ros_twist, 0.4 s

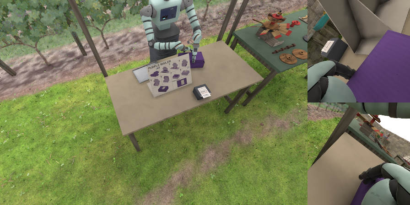R 447 94 838, -9 24 -97, 23 95 21, 81, tips 12 -10 103, 17 89 104, 3 90 105. L 586 74 881, -3 2 -100, -90 43 4, 81, tips 13 11 103, 18 -89 104, 4 -89 106. Base. Camera 1569 -717 1964, -50 17 -85, 37 93 -3

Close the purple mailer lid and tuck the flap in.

right_twist: {linear: {x: 0.000, y: 0.001, z: 0.000}, angular: {x: 0.00, y: 0.00, z: 0.00}}
right_gripper: {position: 0.081}
right_thumb: {thumb_x: 0.000, thumb_y: 0.000, thumb_z: 0.000}
right_index: {index_x: 0.000, index_y: 0.000, index_z: 0.000}
right_middle: {middle_x: 0.003, middle_y: -0.002, middle_z: 0.000}
left_twist: {linear: {x: 0.004, y: 0.000, z: -0.023}, angular: {x: -0.07, y: -0.14, z: 0.01}}
left_gripper: {position: 0.067}
left_thumb: {thumb_x: -0.002, thumb_y: -0.003, thumb_z: 0.003}
left_index: {index_x: 0.000, index_y: -0.004, index_z: -0.001}
left_middle: {middle_x: 0.000, middle_y: 0.000, middle_z: 0.000}
cmd_vel: {linear: {x: 0.000, y: 0.000}, angular: {z: 0.000}}
